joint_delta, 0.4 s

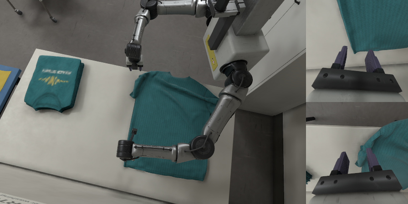R joints 81 18 -83 92 82 -95 -9, 524 -21 107, 0 0 -100, -99 13 0, 48. L joints 86 53 -88 66 89 -88 66, 610 478 109, -1 0 -100, -81 59 1, 50. Torso joints 232. Base. Camera 534 575 1138, -8 -33 -94, -99 14 3

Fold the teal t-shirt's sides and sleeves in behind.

R486483491493483515489503 L481459506370495519485499
